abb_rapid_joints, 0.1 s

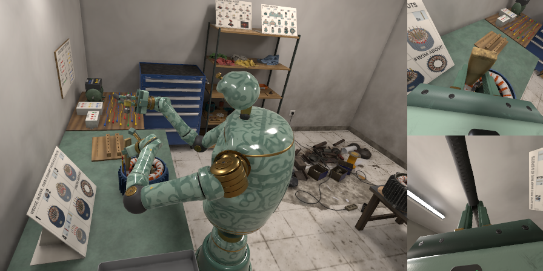R joints 41 7 -2 100 80 -54 81, 627 -134 1280, 72 66 21, 0 31 -95, 14. L joints 67 17 -77 102 41 -80 83, 555 -46 1064, 74 -36 -56, -43 -90 0, 33. Torso joints 399. Base. Camera 18 885 1772, 17 -86 -49, -96 -25 11
T_ROB_R: MoveAbsJ [41.0,7.2,-1.5,99.7,80.4,-54.4,81.1], vmax, fine, tool0;
T_ROB_R: g_MoveTo 13.6;
T_ROB_L: MoveAbsJ [67.3,17.0,-76.7,102.0,41.5,-79.6,82.9], vmax, fine, tool0;
T_ROB_L: g_MoveTo 32.7;
Set_torso [399.4];
Set_base [0.0,0.0,0.0];

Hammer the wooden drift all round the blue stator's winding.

T_ROB_R: MoveAbsJ [41.0,7.1,-1.5,99.9,80.2,-54.3,81.8], vmax, fine, tool0;
T_ROB_R: g_MoveTo 0.0;
T_ROB_L: MoveAbsJ [68.9,17.5,-74.7,105.5,45.9,-84.4,83.8], vmax, fine, tool0;
T_ROB_L: g_MoveTo 0.0;
Set_base [0.1,0.0,0.0];
